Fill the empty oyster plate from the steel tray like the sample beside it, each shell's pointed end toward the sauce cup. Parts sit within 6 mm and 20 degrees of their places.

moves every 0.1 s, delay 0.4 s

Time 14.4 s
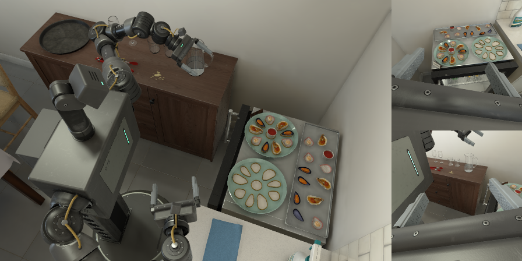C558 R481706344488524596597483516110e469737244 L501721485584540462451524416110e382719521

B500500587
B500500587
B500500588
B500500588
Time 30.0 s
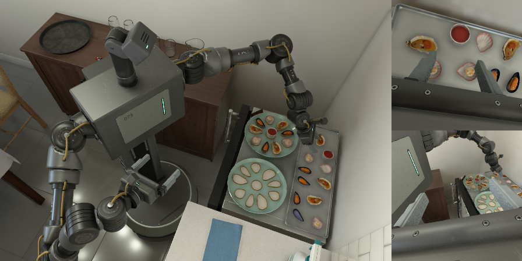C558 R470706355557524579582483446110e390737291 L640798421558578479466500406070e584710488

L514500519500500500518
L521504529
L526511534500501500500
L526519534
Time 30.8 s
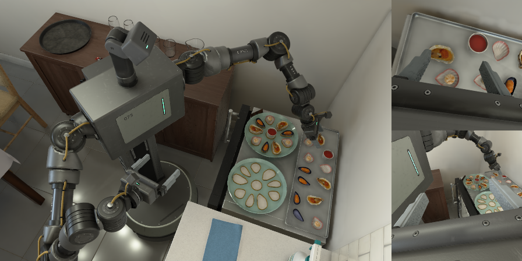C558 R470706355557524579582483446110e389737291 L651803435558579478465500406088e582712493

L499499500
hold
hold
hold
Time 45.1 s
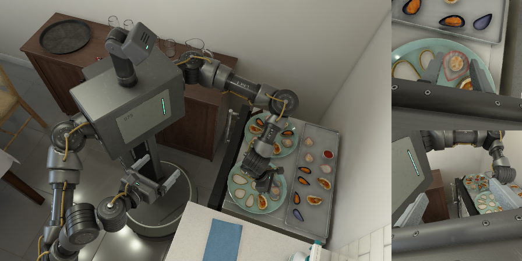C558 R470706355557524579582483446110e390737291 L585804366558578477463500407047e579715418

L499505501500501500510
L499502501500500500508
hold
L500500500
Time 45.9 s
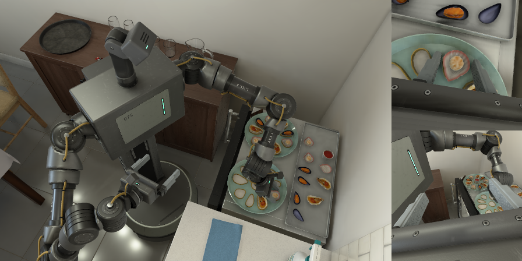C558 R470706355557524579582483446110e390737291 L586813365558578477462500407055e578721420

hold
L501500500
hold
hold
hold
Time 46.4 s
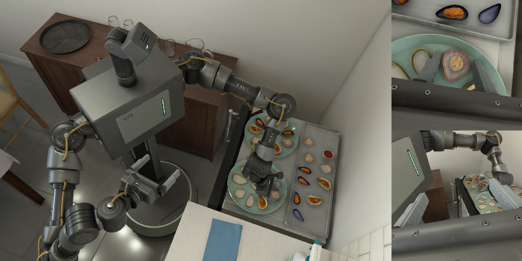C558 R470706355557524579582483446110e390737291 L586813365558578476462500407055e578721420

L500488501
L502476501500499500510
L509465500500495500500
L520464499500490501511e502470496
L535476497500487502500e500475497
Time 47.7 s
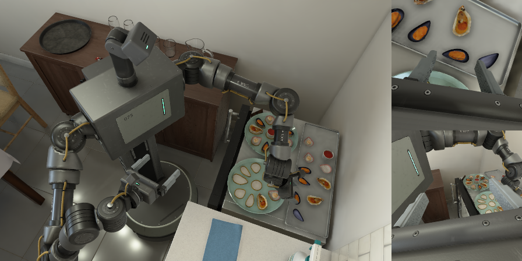C558 R470706355557524579582483446110e390737291 L608807363560580493488500401070e578716417

L503509498500499500500
L505517497
L505518498
L504513499
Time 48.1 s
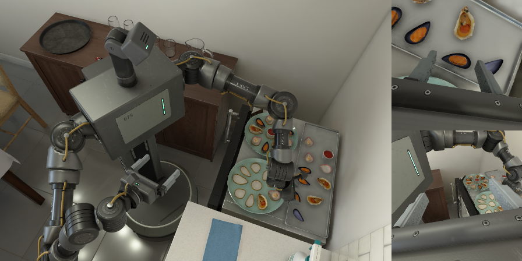C558 R470706355557524579582483446110e390737291 L608807363560580493488500401070e578716417

L502507500
hold
hold
L500500500500500500488
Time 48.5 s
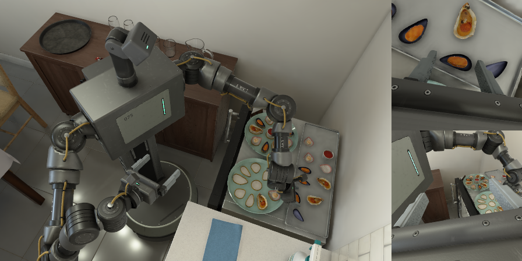C558 R470706354557524579582483446110e390737291 L610813363560580494489500401070e577720416

hold
hold
hold
hold
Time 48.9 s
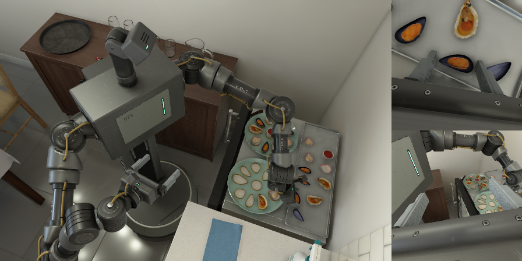C558 R470706355557524579582483446110e390737291 L610814363560580493489500401070e577721416

hold
L500487500500500500496
L497475500500501500500
L486465499500504500500
L472465499500508500500
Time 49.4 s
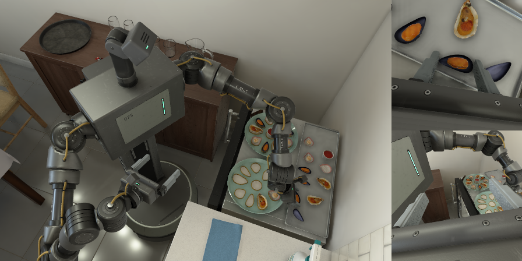C558 R470706355557524579582483446110e390737291 L610814363560580493489500401061e577721416

L455473498500510500500e501480499
L443484497500511501500e495481488
L437495497501511500500e488484474
L435500496501511500500e481484464
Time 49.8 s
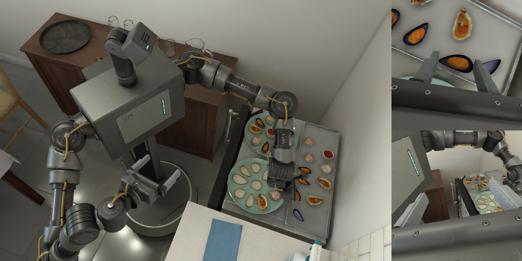C558 R470706355557524579582483446110e390737291 L605803362560580490484500401061e579714418

L435504497500511500500e475485458
L436507498500511501500e470487455
L441509498501510501500e464489452
L450511499501509500500e465497458
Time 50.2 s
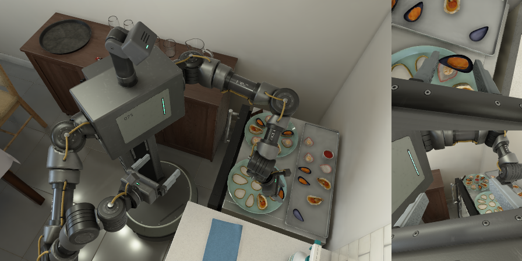C558 R470706355557523579582483446110e389737291 L582798362558579481469500405061e575707410

L468508499
hold
L499501500
L501501501500500501500
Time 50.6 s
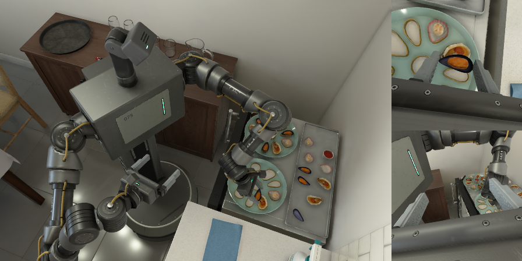C558 R470706355557523579582483446110e390737291 L557802361554580473455500411061e562703393

hold
hold
hold
hold
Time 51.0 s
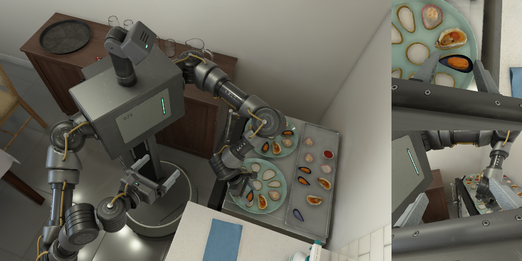C558 R470706355557524579582483446110e389737291 L556803362554580473455500411061e559704391

L504513498
L507525497
L506528498
L502519498
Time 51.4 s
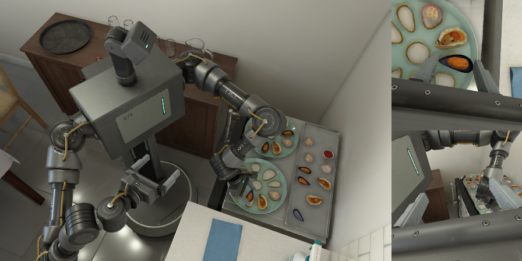C558 R470706355557523579582483446110e389737291 L556803361553580473455500411061e559704391

L500510499
L499505500500501500510
L499501501500501500504
hold
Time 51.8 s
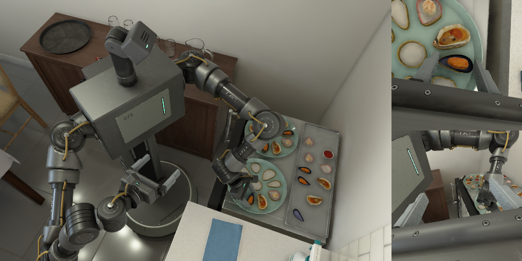C558 R470706355557524579582483446110e389737291 L558812360554580473455500411061e560711392

hold
hold
hold
hold
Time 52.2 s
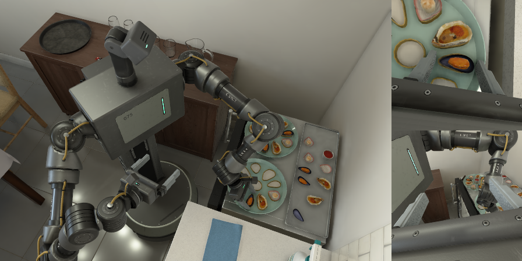C558 R470706355557524579582483446110e389737291 L558813361553580472454500411065e560712392

L500500500
hold
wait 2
L500489500
L502477501
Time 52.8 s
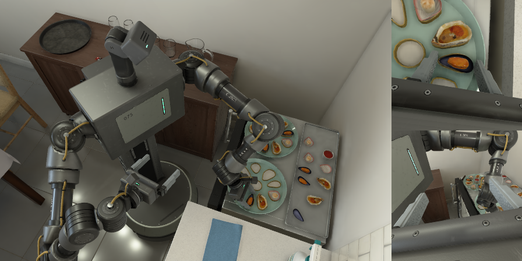C558 R470706355557524579582483446110e389737291 L558813360553580472454500411065e560712392

L509467505
L519466511500501500489
L533473518e527472535
L543483524500502500484e537485554
L549493528500502500500e542501569
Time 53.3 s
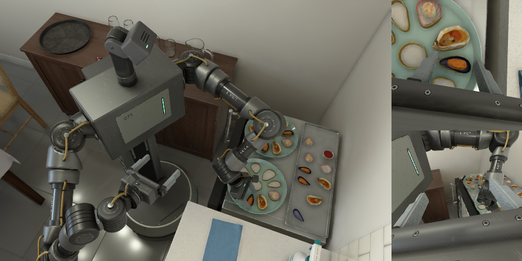C558 R470706354557523579582483446110e389737291 L560804361553580472454500411065e562707394

L550498528500503500478e543518582
L551501528e535525586
L551502528500502500500
L550502528500502500500
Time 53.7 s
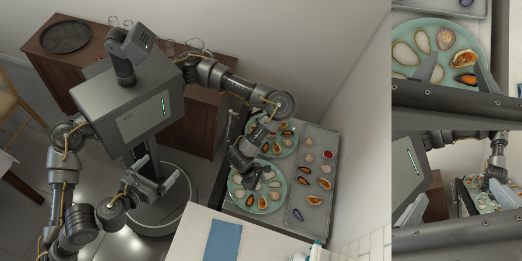C558 R470706354557523579582483446110e390737291 L573798368553580471452500413063e575700412

L549503527500503500500
L548504527499503500500
L549506527499503500500
L549509527500503500500
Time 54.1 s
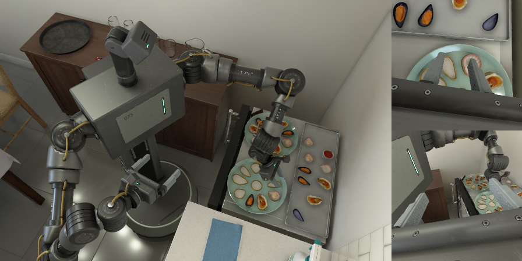C558 R470706355557524579582483446110e389737291 L596799380552580470449500414043e587707443

L547511526
L543515524500502500500e497513527
L535517520500502500500e497514518
L521513512e499508509
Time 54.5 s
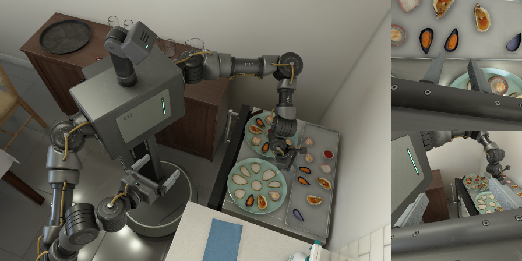C558 R470706355557524579582483446110e389737291 L615802390550580468446500416043e588709463

L509505504499501499500
L501501500
hold
hold
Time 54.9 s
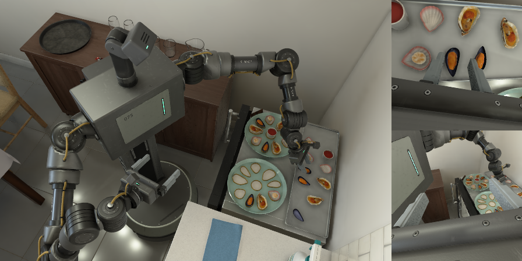C558 R470706355557524579582483446110e390737291 L628807397549580467445500417043e587713471

L501508497
L504516495
L504518495
L503514497
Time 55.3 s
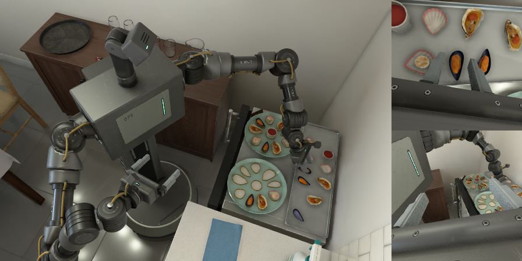C558 R470706355557524579582483446110e390738291 L628807397550580466444500417043e587713471

L501508499
hold
hold
L500500500501500500482
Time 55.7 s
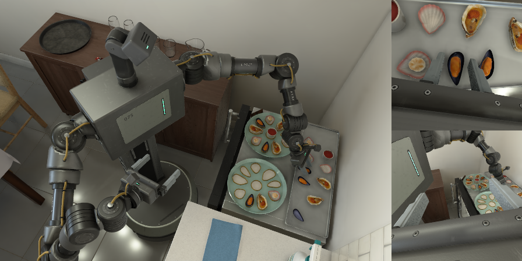C558 R470706355557524579582483446110e390738291 L629813395550580466444500417043e588717467

hold
hold
L500499500
hold
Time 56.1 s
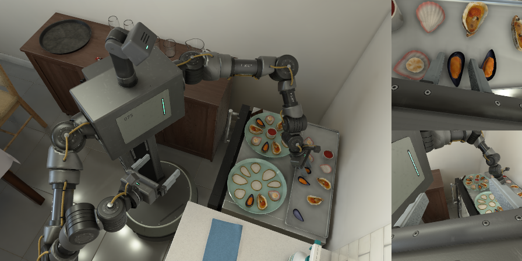C558 R470706355557524579582483446110e390738291 L629814395550580467444500417033e588717467

L500499501499500500496
hold
hold
hold
L500490499
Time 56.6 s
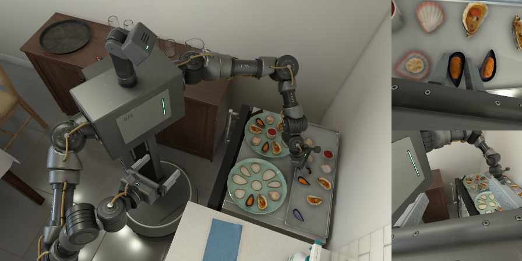C558 R470706355557524579582483446110e390738291 L629814395550580467444500417028e588717467

L498479499501499500500
L492468496500494500500
L482466493500489501500
L469473488500486501500
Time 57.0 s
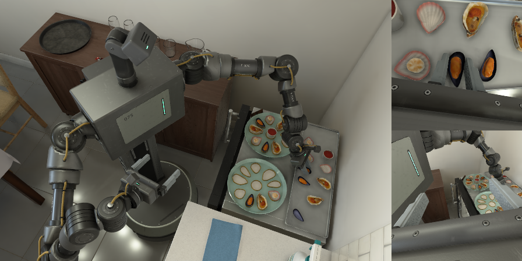C558 R470706355557524579582483446110e390738291 L629812395550580466444500417028e588717467

L459482483501484500500e503489460
L452492480501484500500
L451497479501483500500
L450503480501483500500e494502427
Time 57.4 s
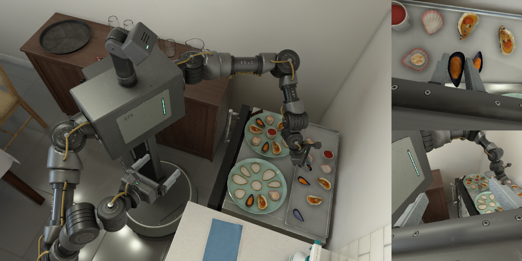C558 R470706355557524579582483446110e390738291 L623801393553580472454499411028e588711466

L451506480501483500500e486497418
L454509482501485499500e480494418
L460511485501486499500e475494426
L474508491e482495452
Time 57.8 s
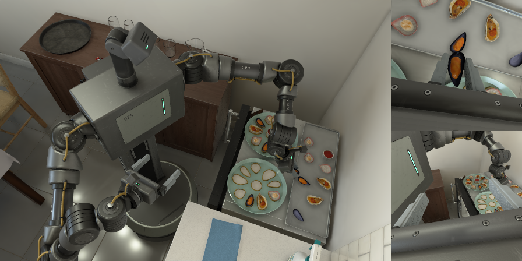C558 R470706355557524579582483446110e390737291 L602799385558580486477499403028e587710444

L489504496500496500500
hold
hold
L501500501
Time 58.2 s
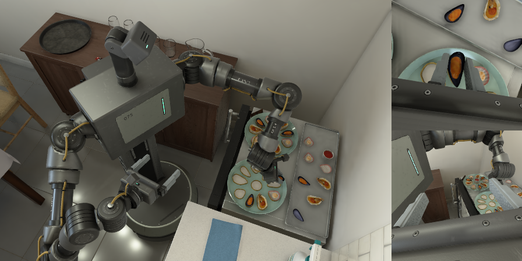C558 R470706354557523579582483446110e389737291 L589803380560580495492500400028e578708417

hold
hold
L499500499
hold
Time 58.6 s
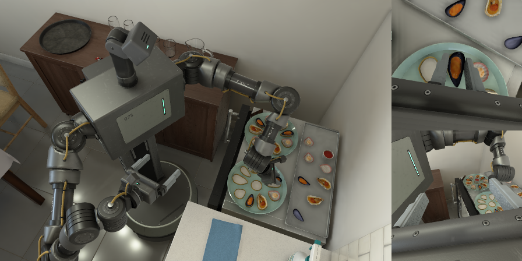C558 R470706355557524579582483446110e390737291 L589803380560580495492500400028e578708417

L500500500
hold
hold
L504513500
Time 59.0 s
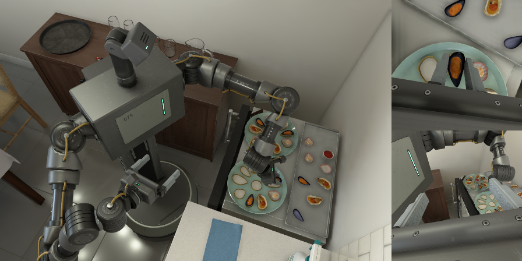C558 R470706355557524579582483446110e390737291 L589803380560580495492500400028e578708416

L508525500
L507528501
L503519500
L500510500
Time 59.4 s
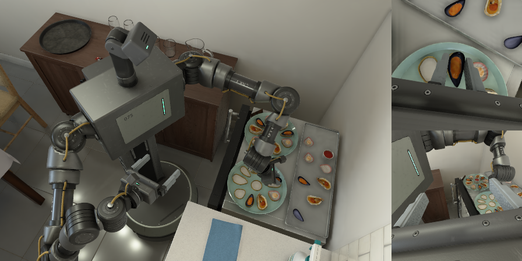C558 R470706355557523579582483446110e390737291 L589806380560580496492500400028e578709416

L499504500500500500510
L499501500500500500508
hold
hold
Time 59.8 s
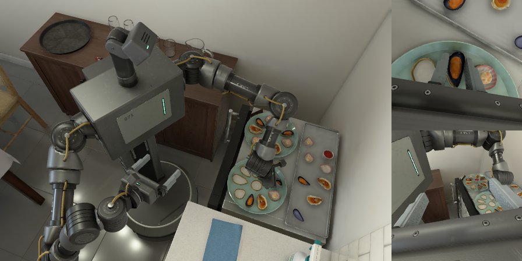C558 R470706355557524579582483446110e390737291 L591813380560580495492500400028e578715417

hold
L500499500
hold
hold
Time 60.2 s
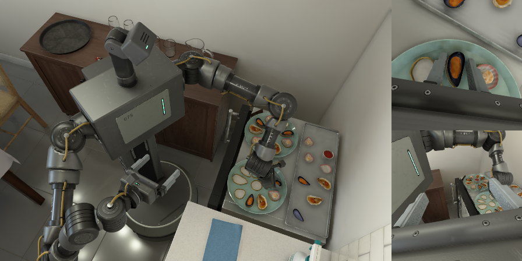C558 R470706355557524579582483446110e390737291 L591813380560580495492500400036e578715417

hold
hold
hold
hold
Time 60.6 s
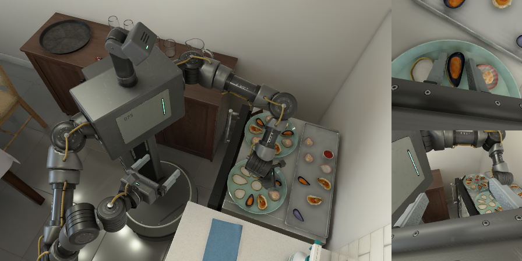C558 R470706355557524579582483446110e390737291 L591813380560580495492500400036e578715417

L500500501
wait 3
L500488501500498500500
L502476502500496500510e501481499
L512465509500488500500e501467497
L524465519500480500521e502468502
L538473528500473500500e505478511
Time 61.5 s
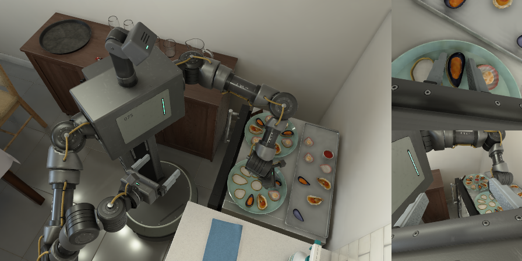C558 R470706355557524579582483446110e390737291 L591812380560580496493500400036e578715417

L547486535500470500504e507491517
L551497538501470500500
L552503540501469500500
L550508538500470500500
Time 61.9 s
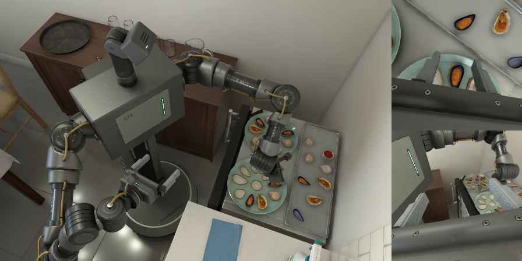C558 R470706354557523579582483446110e390738291 L601799387559580512521500402061e579704419

L548513537500470499500
L542519532500473499500
L534523526500477499500
L520516515500486500500
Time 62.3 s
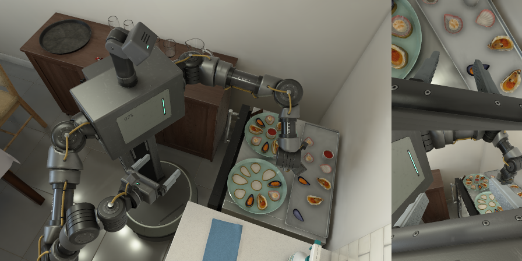C558 R470706355557524579582483446110e390737291 L622800402548580535559500419061e581706423

L508507506
hold
L499500500500500499500
hold
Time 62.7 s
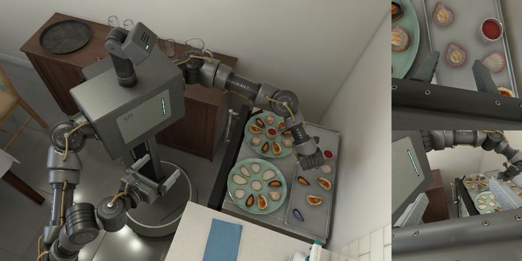C558 R470706355557524579582483446110e390737291 L634807411537580547578501438061e578718419

hold
L501509502500499500500
L502516505500498500500
L502518506500498500500
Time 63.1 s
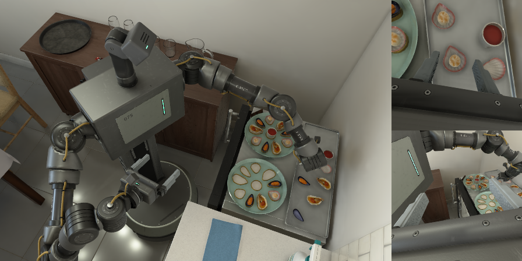C558 R470706355557524579582483446110e390737291 L634807411537580547579500438061e578719418

L502513504
hold
L500503500
L500500500
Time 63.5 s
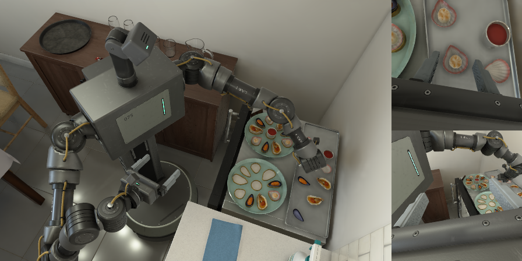C558 R470706355557524579582483446110e390738291 L634813412536580548580500440061e577723417

L500500500500500500482
hold
hold
hold
hold
